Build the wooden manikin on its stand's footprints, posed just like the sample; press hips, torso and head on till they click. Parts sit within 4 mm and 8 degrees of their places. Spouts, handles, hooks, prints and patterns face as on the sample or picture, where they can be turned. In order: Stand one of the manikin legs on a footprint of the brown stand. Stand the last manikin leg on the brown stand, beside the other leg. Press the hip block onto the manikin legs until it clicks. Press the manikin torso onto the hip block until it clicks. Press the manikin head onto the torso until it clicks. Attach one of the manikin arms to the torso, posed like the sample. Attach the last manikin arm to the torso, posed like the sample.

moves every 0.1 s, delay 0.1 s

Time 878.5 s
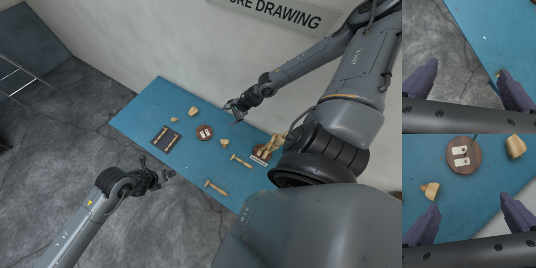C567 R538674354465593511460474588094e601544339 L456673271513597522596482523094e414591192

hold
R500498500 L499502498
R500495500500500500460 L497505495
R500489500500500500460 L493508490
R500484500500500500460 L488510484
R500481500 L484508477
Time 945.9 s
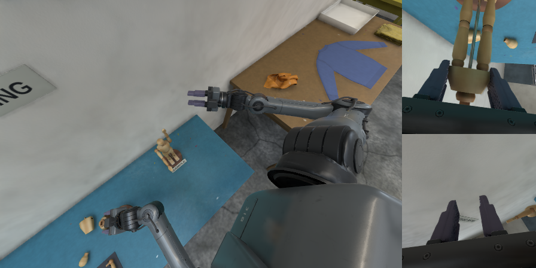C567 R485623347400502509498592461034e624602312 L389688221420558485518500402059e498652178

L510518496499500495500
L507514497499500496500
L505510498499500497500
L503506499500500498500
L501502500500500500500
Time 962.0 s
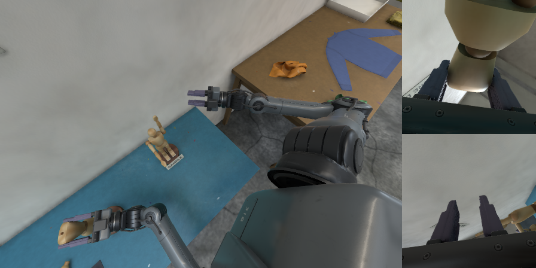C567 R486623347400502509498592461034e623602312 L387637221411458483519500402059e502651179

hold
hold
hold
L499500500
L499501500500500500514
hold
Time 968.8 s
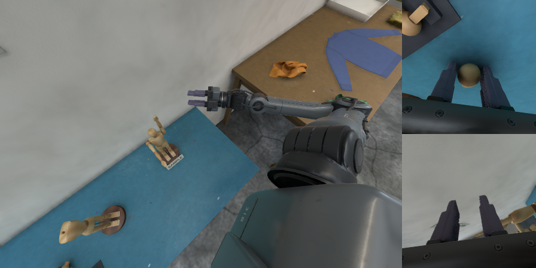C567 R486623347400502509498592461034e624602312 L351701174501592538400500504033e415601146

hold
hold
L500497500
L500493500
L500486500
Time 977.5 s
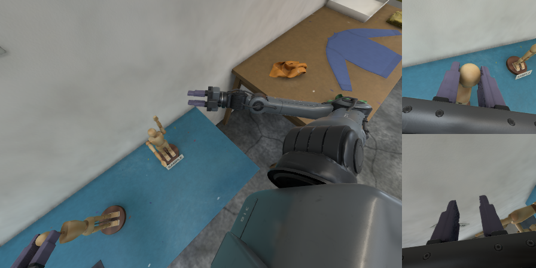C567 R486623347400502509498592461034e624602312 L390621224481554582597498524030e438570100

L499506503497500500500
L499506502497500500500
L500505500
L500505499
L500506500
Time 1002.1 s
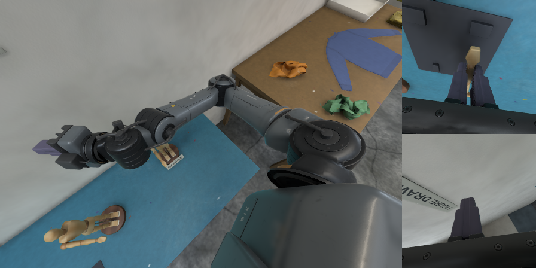C567 R408578273401512502511595470000e519602336 L381689146475591533427505432012e458593092

R521525484498491492500 L521493530508492487500
R527533482498489492500 L529492538510491483500
R531539482498489492500 L534492542511490481500
R533543483498491493500e531512507 L538492542511489481500e500509504
R532545485497492494500e536514505 L540492541511490481500
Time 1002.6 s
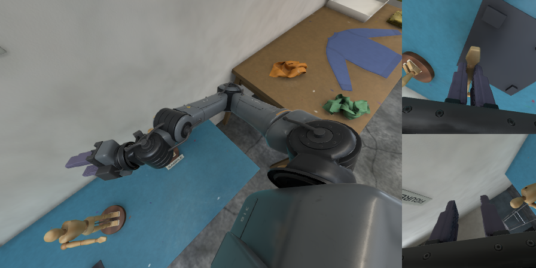C567 R422594265404524485528591470037e527609336 L395685164494589545444534425012e457597094

R531545486497492495500 L541493539511490482500
R531545486497492496500 L541494539510490483500
R531545487497493496500 L542495538510490483500
R530545488497493496500 L542495537510491483500
R530545487497493497500 L542494536510491483500
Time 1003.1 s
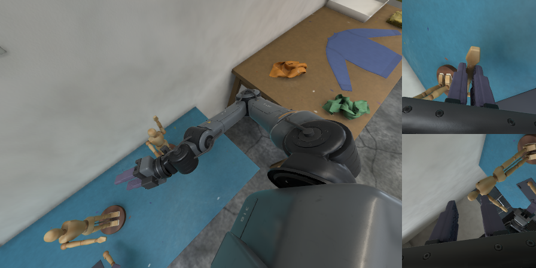C567 R439619257410531470540587470037e549618337 L418682186512577562476563426012e463606096

R529545487496493497500 L542494536510490483500
R529546488496494497500 L543495535510490483500
R528546488496494497500 L542495535510490483500
R527547487495493497500e522501495 L542494536511490482500
R525547486494493497500 L541493536511490482500
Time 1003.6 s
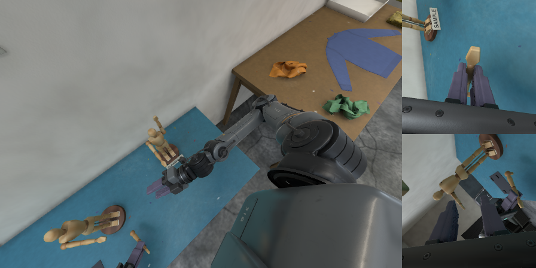C567 R457648249417534455550581469037e571623333 L444678208522556580517579441012e480621101

R523547485494493497500 L540493536511489481500
R521547483493493497500 L538492536512489480500
R517542484493493497500 L532492532511490482500
R512535485494494498500 L526493527509491485500
R505525488495495499500 L517495520506493489500
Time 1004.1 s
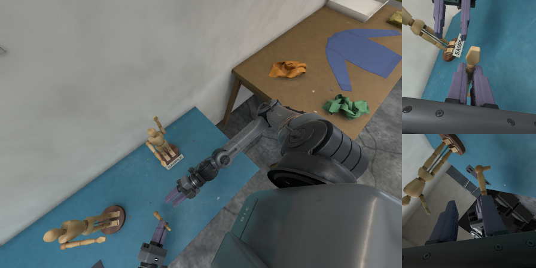C567 R467670242425531442557575467037e575626329 L462674225520532592551577462012e496630109

R503516491497497499500 L510496512504496493500
R500508497499499499500 L504498505502498496500
L501500501
hold
hold
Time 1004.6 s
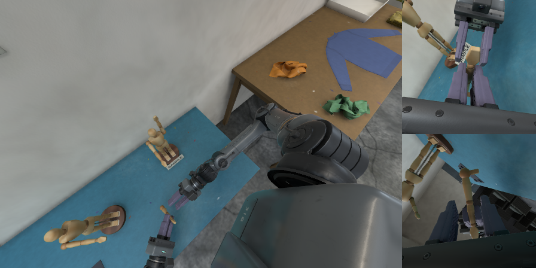C567 R468676239428530438560573466037e574629326 L466673230517526595560573469012e504633113

R498500498
R495501496500499500500
R492503493
R489504490
R487504488500500499500
R487504489
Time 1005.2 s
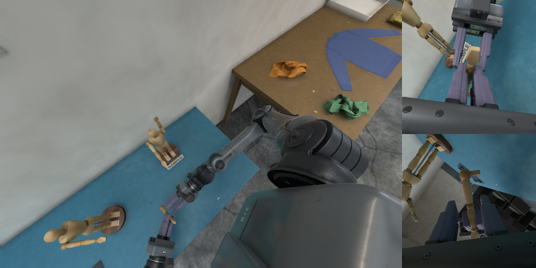C567 R464677235428530437560573466037e569633323 L466673230517526595560573469012e504633113

R490503491
R493503494
R495502496
R497501498
hold
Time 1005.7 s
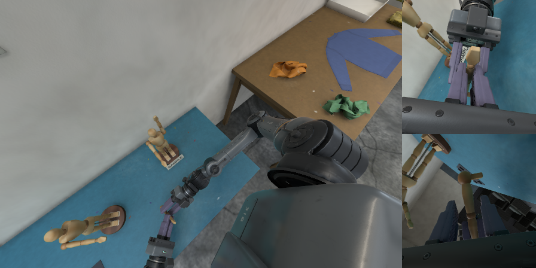C567 R459679231429530437560572466037e565635321 L466673230517526595560573469012e504633113

hold
R500500500500499500463
hold
hold
hold
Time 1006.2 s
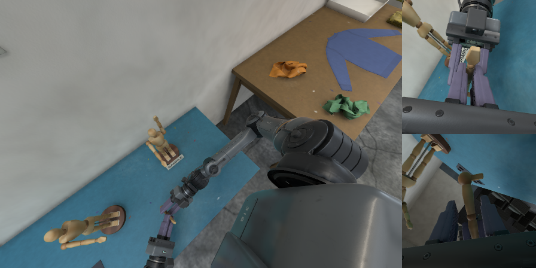C567 R459679231429530437561572467027e565635321 L466673230517526595560573469012e504633113

hold
hold
L500500500500500500517
hold
hold
R500500500
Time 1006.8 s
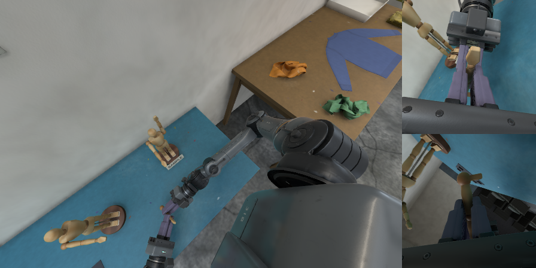C567 R459679231429531436561572467014e565635321 L466673230517526595560574469012e504633113

hold
hold
hold
L499499496
L498498491
L498496484
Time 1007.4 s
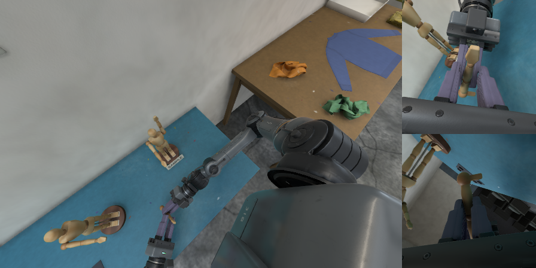C567 R459679231429530436561572467014e565635321 L466673229517526595560574469029e504632112

L497494480
L497495483
L497497489
L499499495
hold
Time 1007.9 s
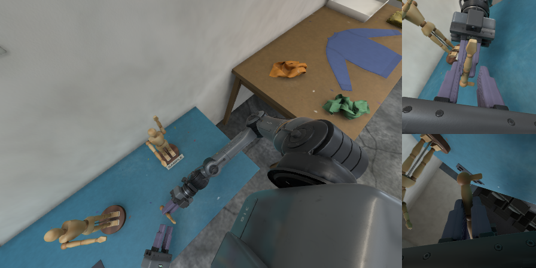C567 R459679231429530436561572467014e565635321 L465670220517526595560574469029e504627107

L500500500
hold
R500499500 L499500500
R502495502498501497500e500496505 L494499500500500502500
R505489503495502494500 L486498500500499504471
R507479505492502490500 L475496498499498506500
R507470505489503486500 L465494496499498509500
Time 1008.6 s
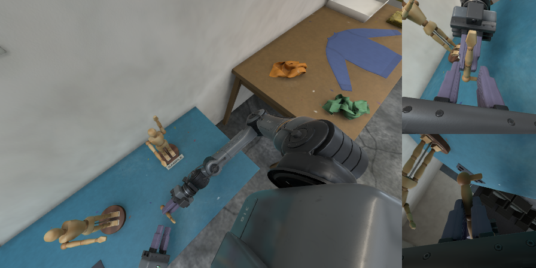C567 R461676232430532436565566462014e566633324 L460670220515527595557576469029e501627106

R502461503487505483500 L456492493499498511500
R496455501487506480500 L450489491498498512500
R488454497489507480500 L450486488498498513500
R479456495491509482500 L450484486499498513500
R471460493493511484500e449497501 L452482485499498513500
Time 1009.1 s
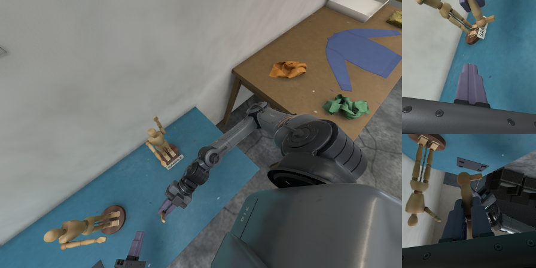C567 R459653232435541436576531442014e557629329 L435664215505532595540586469000e489626105

R465463493495512485500e440495497 L453479486498497513500
R460467495496513488500e438493490 L454476487498497512500
R456472497497515490500 L455474488499498512500
R453476499497516492500 L457472491499498512500
R451479501497516495500 L460470494499498512500
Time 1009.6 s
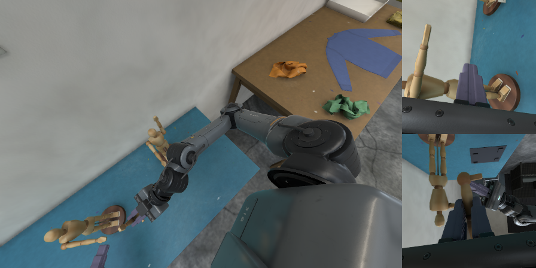C567 R437634230431552449563509423014e525624323 L409651208494534594520592468000e476622103

R449484505497516497500 L466472496499498511500
R448488508498516499500 L472475498499498509500
R448492510498516502500e475493484 L481482500499498506500
R449496512497515503500e481493488 L489489501499499504500
R451499515497514505500e485494490 L496495501
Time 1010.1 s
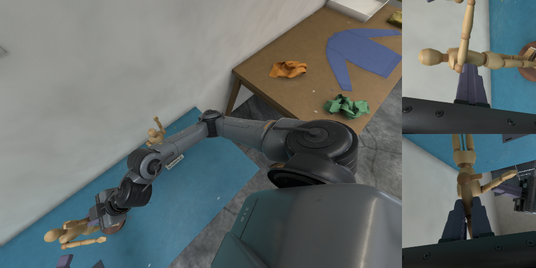C567 R411627232421552467540503408014e510621314 L394638206485534593506594466000e469620103

R454501515497513506500e487493493
R462503513497510505500e489493494 L500500500
R472503509498507505500
R483502504499505504500
R492502501499503502500
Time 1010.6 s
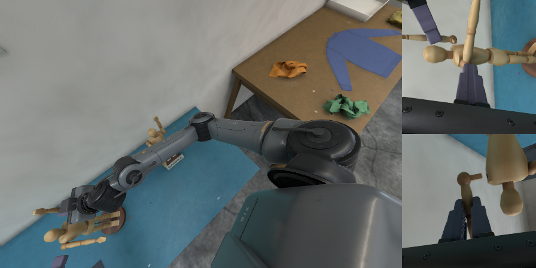C567 R387627239411543483519500402014e501617308 L393637206484535593505594466000e467619103

R498502498
R500501497
hold
hold
hold
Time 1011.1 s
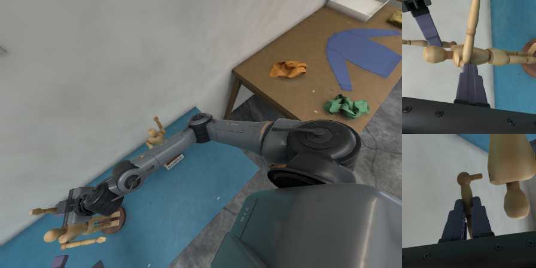C567 R386628238411542485517500401014e501617307 L393637206484535593505594466000e467619103

R501500498500501500500 L500500504
R501500496500502500500 L499500508
R501499495 L498500508
R501499496 L498500506501500500500
R501500496 L499500504
R501500496499500500500 L500500502
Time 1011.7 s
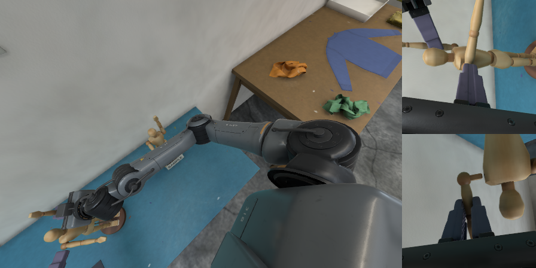C567 R386628236410542486515500401014e500617306 L392637210485534593505594466000e466620104

R501500493495499499500 L501500501
R502499490490498499500 L501499501
R502498488 L501499502
R502498488495498500500
hold
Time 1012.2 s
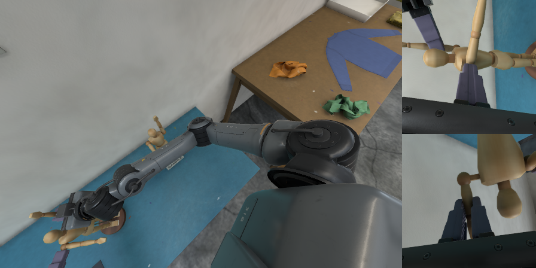C567 R387628235411542483515493401014e501619305 L392637210484534593505594466000e466620104

hold
hold
hold
R503499490501498501500 L500501506
R503499490504498501500 L500501508
R503499489502497501500 L500500507
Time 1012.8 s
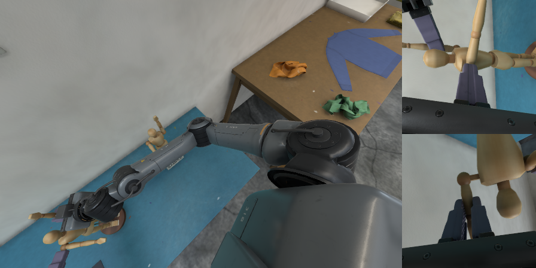C567 R387628235410542485514495401014e501619304 L392637210484534593505594466000e466620104

R503499487498497500500
R503499485496497500500
R503499485
R503499487
hold
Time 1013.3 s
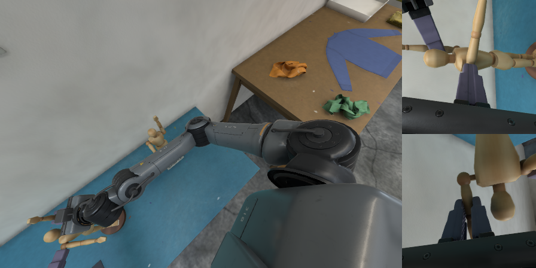C567 R387628233410542486515499401014e499618304 L392637210484534593505594466000e465620105

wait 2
R503499489
R503499487495497499500 L500500506
R504499484493497499500
R504499483
R504498484
